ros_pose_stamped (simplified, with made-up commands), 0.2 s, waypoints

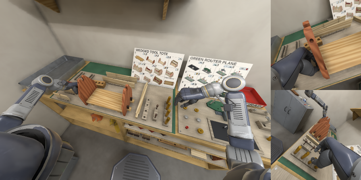R 424 -195 173, 0 18 -98, 4 98 18, 11, tips 15 29 124, 15 66 125, 7 43 74, -10 40 66, -21 39 59. L 476 465 89, -8 -32 -95, -100 6 6, 0, tips 16 -36 124, 17 -56 125, 7 -45 64, -10 -43 57, -22 -41 52. Base. Head 9 49. Camera 111 13 624, 65 10 -75, 15 -99 0
right_pose: {position: {x: 0.4240, y: -0.1952, z: 0.1735}, orientation: {x: 0.020, y: 0.996, z: 0.088, w: 0.000}}
right_gripper: {position: 0.0111}
right_thumb: {thumb_x: 0.0151, thumb_y: 0.0285, thumb_z: 0.1241}
right_index: {index_x: 0.0148, index_y: 0.0658, index_z: 0.1253}
right_middle: {middle_x: 0.0067, middle_y: 0.0434, middle_z: 0.0745}
right_ring: {ring_x: -0.0099, ring_y: 0.0399, ring_z: 0.0658}
right_little: {little_x: -0.0215, little_y: 0.0392, little_z: 0.0594}
left_pose: {position: {x: 0.4762, y: 0.4647, z: 0.0890}, orientation: {x: 0.681, y: -0.713, z: 0.089, w: 0.140}}
left_gripper: {position: 0.0000}
left_thumb: {thumb_x: 0.0155, thumb_y: -0.0361, thumb_z: 0.1241}
left_index: {index_x: 0.0170, index_y: -0.0558, index_z: 0.1253}
left_middle: {middle_x: 0.0067, middle_y: -0.0452, middle_z: 0.0639}
left_ring: {ring_x: -0.0098, ring_y: -0.0429, ring_z: 0.0572}
left_little: {little_x: -0.0219, little_y: -0.0414, little_z: 0.0520}
base: {forward: 0.0000, left: 0.0000, turn_left: 0.000}
head: {pan: 0.151, tilt: 0.850}

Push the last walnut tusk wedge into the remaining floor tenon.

right_pose: {position: {x: 0.4239, y: -0.1952, z: 0.1735}, orientation: {x: 0.020, y: 0.996, z: 0.089, w: 0.000}}
right_gripper: {position: 0.0112}
right_thumb: {thumb_x: 0.0148, thumb_y: 0.0285, thumb_z: 0.1239}
right_index: {index_x: 0.0143, index_y: 0.0659, index_z: 0.1251}
right_middle: {middle_x: 0.0066, middle_y: 0.0430, middle_z: 0.0741}
right_little: {little_x: -0.0213, little_y: 0.0392, little_z: 0.0591}
left_pose: {position: {x: 0.4764, y: 0.4634, z: 0.0841}, orientation: {x: 0.682, y: -0.713, z: 0.083, w: 0.141}}
left_thumb: {thumb_x: 0.0175, thumb_y: -0.0505, thumb_z: 0.1191}
left_index: {index_x: 0.0190, index_y: -0.0413, index_z: 0.1195}
left_middle: {middle_x: 0.0067, middle_y: -0.0452, middle_z: 0.0631}
left_ring: {ring_x: -0.0098, ring_y: -0.0429, ring_z: 0.0563}
left_little: {little_x: -0.0210, little_y: -0.0414, little_z: 0.0512}
